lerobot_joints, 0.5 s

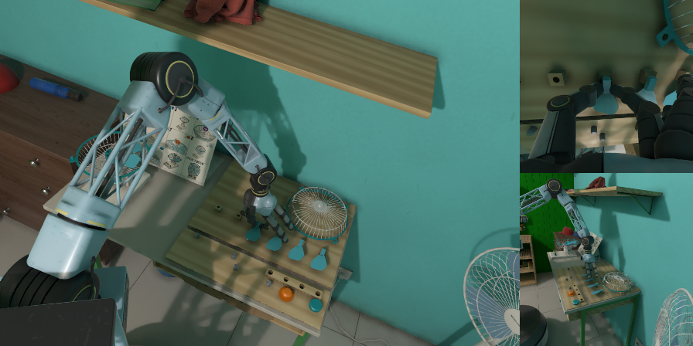R joints 29 55 -29 102 37 30 45, 464 -538 50, -6 -9 -99, -56 -82 11, 8, tips 0 -16 176, 30 119 162, 0 15 177, -30 119 162. Torso joints 568. Camera -314 -244 1151, 67 -22 -71, -18 -97 14
{"j1.pos": 28.8, "j2.pos": 54.8, "j3.pos": -29.4, "j4.pos": 102.4, "j5.pos": 37.2, "j6.pos": 30.3, "j7.pos": 44.5, "grip.pos": 6, "thumb_x.pos": 0.0, "thumb_y.pos": -16.5, "thumb_z.pos": 175.7, "index_x.pos": 30.3, "index_y.pos": 118.9, "index_z.pos": 161.6, "middle_x.pos": 0.0, "middle_y.pos": 15.3, "middle_z.pos": 177.1, "ring_x.pos": -30.3, "ring_y.pos": 118.7, "ring_z.pos": 161.9, "t1.pos": 568.2}

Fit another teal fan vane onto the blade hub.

{"j1.pos": 20.3, "j2.pos": 47.9, "j3.pos": -32.9, "j4.pos": 107.9, "j5.pos": 34.2, "j6.pos": 32.3, "j7.pos": 48.2, "grip.pos": 0, "thumb_x.pos": 0.0, "thumb_y.pos": -2.1, "thumb_z.pos": 169.4, "index_x.pos": 30.3, "index_y.pos": 103.8, "index_z.pos": 171.6, "middle_x.pos": 0.0, "middle_y.pos": -4.6, "middle_z.pos": 168.1, "ring_x.pos": -30.3, "ring_y.pos": 103.6, "ring_z.pos": 172.0, "t1.pos": 568.2}
